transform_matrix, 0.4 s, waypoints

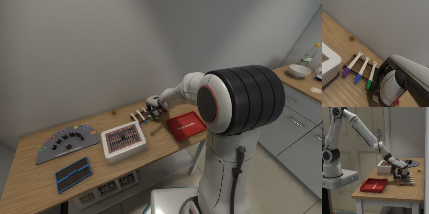R 608 170 4, 5 3 -100, 89 46 6, 0, tips 25 53 154, 27 76 157, 9 64 89, -14 61 79, -31 60 72. Base. Camera 22 152 671, 70 -4 -71, -6 -100 0
matrix: -0.456 0.888 0.050 0.608 0.890 0.455 0.031 0.170 0.005 0.059 -0.998 0.004; gripper: 0.000; thumb: 0.025 0.053 0.154; index: 0.027 0.076 0.157; middle: 0.009 0.064 0.089; ring: -0.014 0.061 0.079; little: -0.031 0.060 0.072
base: 0.000 0.000 0.000

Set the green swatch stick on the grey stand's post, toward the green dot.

matrix: -0.457 0.888 0.048 0.605 0.889 0.456 0.030 0.167 0.005 0.056 -0.998 0.003; thumb: 0.025 0.055 0.153; index: 0.027 0.074 0.156; middle: 0.009 0.063 0.089; ring: -0.014 0.062 0.079; little: -0.031 0.059 0.073
